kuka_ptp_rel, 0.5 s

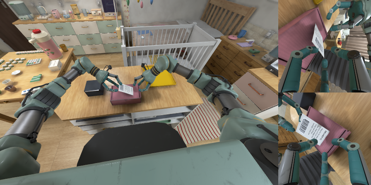R joints 61 36 -65 92 -109 79 -66, 531 -68 120, 2 64 -77, -2 -77 -64, 44, tips 0 -30 146, 26 15 147, -26 15 147. L joints 65 27 -65 60 -93 108 -101, 524 70 146, -39 -75 -53, 13 -62 77, 40, tips 0 28 147, 24 -14 147, -24 -14 147. Torso joints 416. Base. Camera 101 -11 623, 59 -9 -80, -14 -99 0

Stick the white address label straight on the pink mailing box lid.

R: PTP_REL {A1 -0.06, A2 -4.08, A3 -1.16, A4 -1.10, A5 -2.37, A6 -1.52, A7 3.35}
R: GRIP(44.6)
L: PTP_REL {A1 2.51, A2 -1.12, A3 -4.58, A4 1.65, A5 -5.64, A6 -1.04, A7 6.59}
L: GRIP(40.0)
